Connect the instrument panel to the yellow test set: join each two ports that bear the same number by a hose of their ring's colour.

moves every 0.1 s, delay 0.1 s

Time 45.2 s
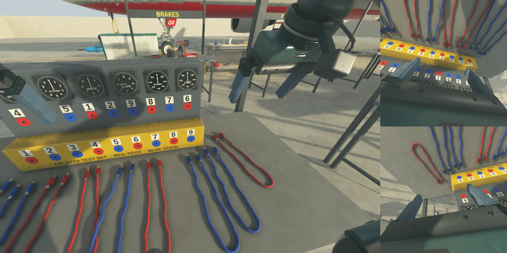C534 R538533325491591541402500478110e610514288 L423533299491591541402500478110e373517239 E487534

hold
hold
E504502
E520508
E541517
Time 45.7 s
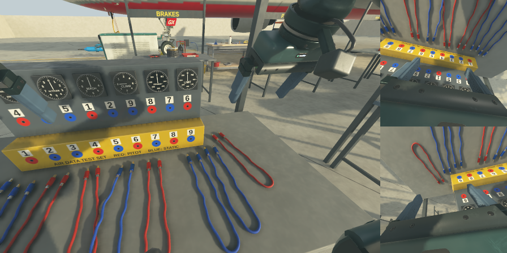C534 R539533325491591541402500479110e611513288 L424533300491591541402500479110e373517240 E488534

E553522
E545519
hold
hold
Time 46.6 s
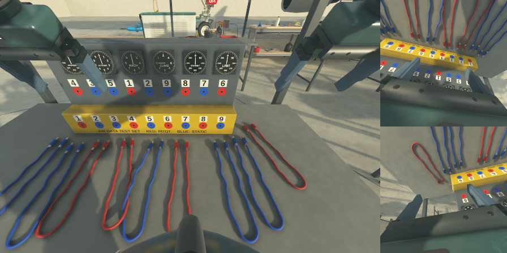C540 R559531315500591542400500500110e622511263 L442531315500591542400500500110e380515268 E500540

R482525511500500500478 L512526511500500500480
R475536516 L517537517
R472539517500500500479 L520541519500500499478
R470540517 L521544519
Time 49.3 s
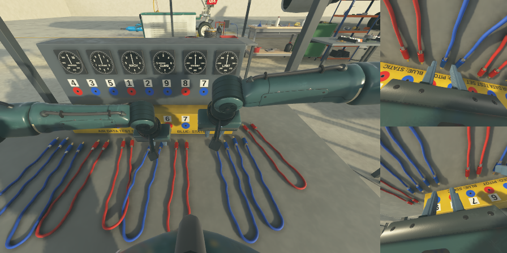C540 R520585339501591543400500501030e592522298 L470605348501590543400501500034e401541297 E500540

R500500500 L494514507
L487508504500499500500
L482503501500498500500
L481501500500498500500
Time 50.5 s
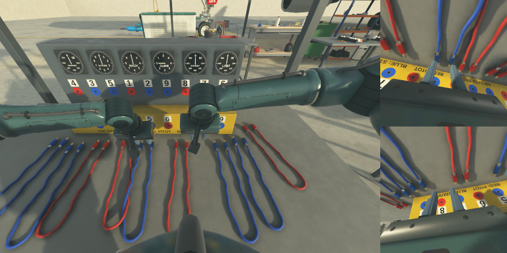C540 R503592341499591542400500499030e576526305 L453595343498590544400501495034e388537286 E500540

R479523506 L481467489
R489520505 L485475491
R497512503 L492486495
R499504501 L496495498
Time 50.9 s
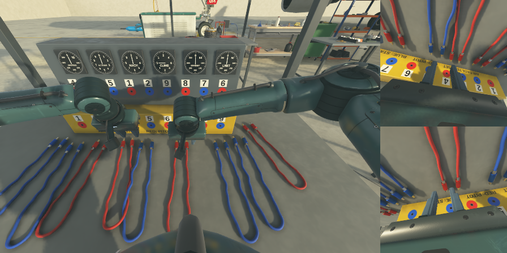C540 R497599343499591542400500498030e570530307 L447584340498590544400501495034e383533280 E500540

hold
hold
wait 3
L501501500
hold
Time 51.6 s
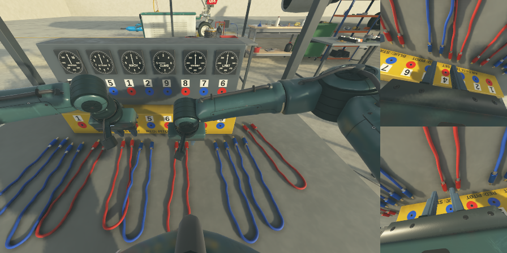C540 R497600343499591542400500498030e570530307 L447584340498590544400500495034e383533280 E500540

hold
hold
R499509504
R498517507
R498521508
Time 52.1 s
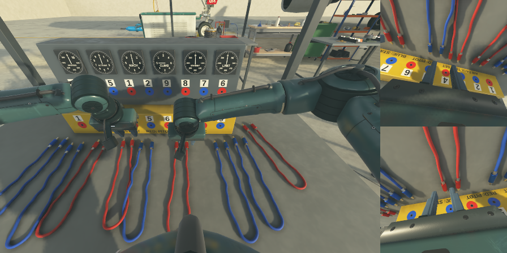C540 R497602344499591542400500498030e569533308 L447584340498590544400500495034e383533280 E500540

R499518508
R500516508
R500514507
R499509504
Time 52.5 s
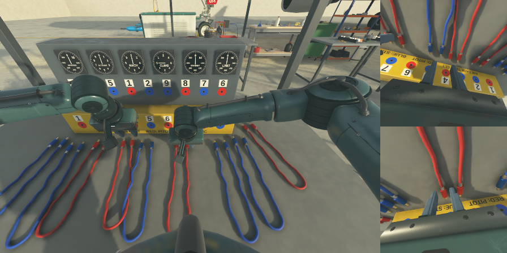C540 R497609347499591542400500498030e567537308 L447584339498590544400500495034e383533280 E500540

hold
hold
R500501500500499500470
hold
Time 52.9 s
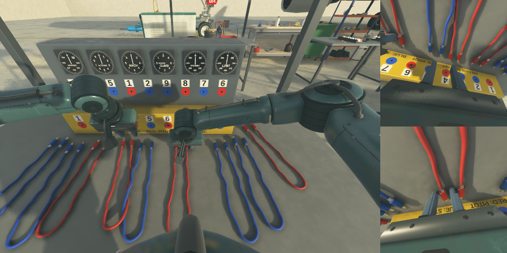C540 R496611348499591542400500498030e567538308 L447584340498590544400500495034e383533280 E500540

R500501500500500500500
hold
hold
hold
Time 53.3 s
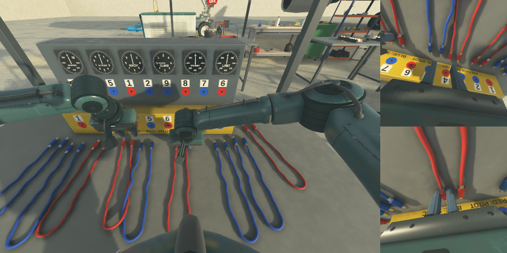C540 R496611348499590543400500497014e567538308 L447584340498590544400500495034e383533280 E500540

hold
hold
R507488496e508489498 L513503501500498500500e510495511
R517476492500501500500e517481496 L527506502500497500497
R532474489500503500500e532480492 L540508503500496500500
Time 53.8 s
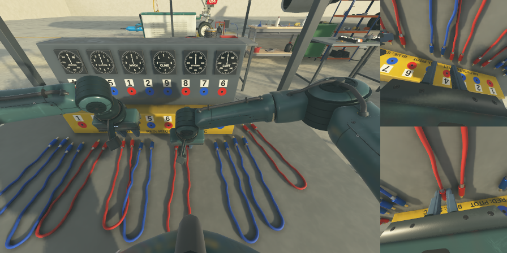C540 R500606346499590543400500498014e571534307 L453585340497590543400501493031e387532284 E500540

R544482487499504500500e542486488 L545510502500495500500
R551491486499505500500e548491484 L548512502500494500500
R553496486500505500500e547495481 L548511502500494500500
R553499486500506500500e547498478 L547512503500495500500
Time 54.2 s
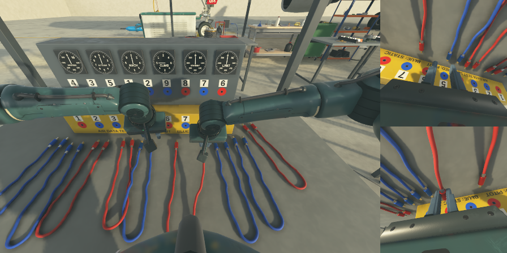C540 R519601340501591542400500504014e589529301 L472590341494590543401500485031e404532298 E500540

R550499487500505500500e543499476 L543513503500496499500
R543500489499504500500e536499477 L533516503500496499500
R533500492499503500500 L522516503
R517499496500502499500 L510510503500499500500
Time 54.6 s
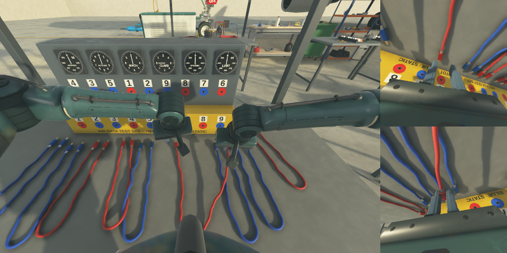C540 R537601336503591542401499510014e604529292 L486596343492590542402501479031e418535305 E500540

R506500498 L503504501
L500500500
hold
L500501501
L499510505500498500500
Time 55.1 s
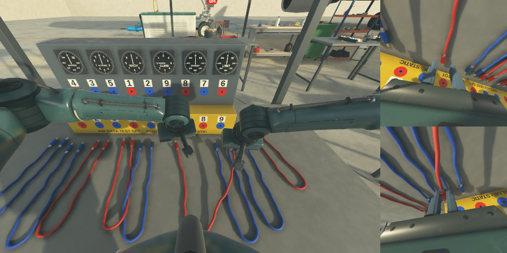C540 R539601335505591542401500511014e606529291 L487597343492590542402501479031e419536305 E500540

L498519508500496500500
L498523510500496500500
L498521510
L498519508
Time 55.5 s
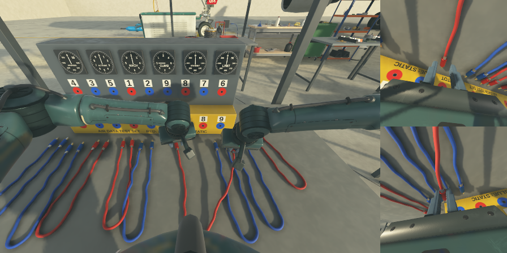C540 R539601335505591542401500511014e605529291 L486604346490590542403501475031e421541306 E500540

L499517507
L500510504
hold
hold
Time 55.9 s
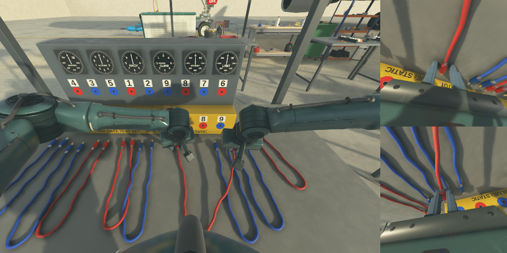C540 R539601336505591542401500511014e605529291 L486609349490590542403501475031e421544306 E500540

L499502500500499500469
hold
hold
hold
